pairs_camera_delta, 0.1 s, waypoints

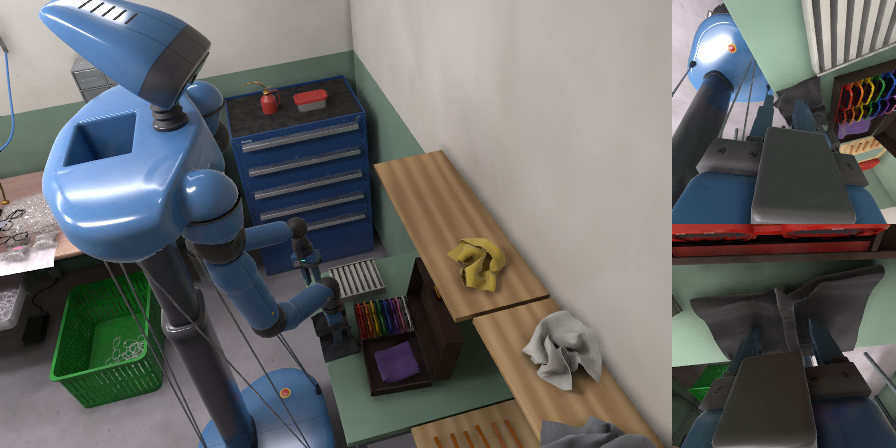R -4 375 1777, 10 75 65, 28 61 -74, 68. L -81 206 1825, 24 86 45, 91 -4 -41, 30. Base. Camera 1463, -9 -75 -66

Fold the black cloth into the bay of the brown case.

R: position x=+0 y=+3 z=+3 rotation rx=+0.1 ry=-0.5 rz=+0.1 grip=+1 | L: position x=-1 y=+0 z=-1 rotation rx=+0.1 ry=-0.2 rz=+0.4 | base forward=+0 left=+0 turn_left=+0.0
